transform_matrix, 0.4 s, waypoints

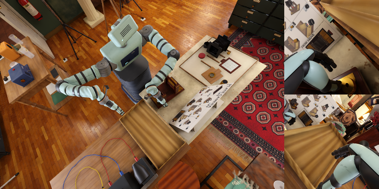R 459 -342 254, 0 0 -100, 99 17 0, 81, tips 13 -10 103, 18 89 104, 3 90 105. L 581 -61 43, 0 1 -100, -99 -16 0, 29, tips 10 -18 104, 20 -60 105, 6 -61 105. Base. Camera 872 -261 1037, -43 12 -89, 63 75 -20
right matrix: -0.172 0.985 0.001 0.459 0.985 0.172 -0.001 -0.342 -0.001 0.001 -1.000 0.254; gripper: 0.081; thumb: 0.013 -0.010 0.103; index: 0.018 0.089 0.104; middle: 0.003 0.090 0.105
left matrix: 0.163 -0.987 -0.002 0.581 -0.987 -0.163 0.010 -0.061 -0.010 0.000 -1.000 0.043; gripper: 0.029; thumb: 0.010 -0.018 0.104; index: 0.020 -0.060 0.105; middle: 0.006 -0.061 0.105
base: 0.000 0.000 0.000

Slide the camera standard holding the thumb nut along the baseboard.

right matrix: -0.172 0.985 0.001 0.458 0.985 0.172 -0.001 -0.342 -0.002 0.001 -1.000 0.254
left matrix: 0.170 -0.985 -0.005 0.587 -0.985 -0.170 0.000 -0.067 -0.001 0.005 -1.000 0.052; gripper: 0.048; thumb: 0.020 -0.001 0.105; index: 0.020 -0.062 0.105; middle: 0.006 -0.062 0.105
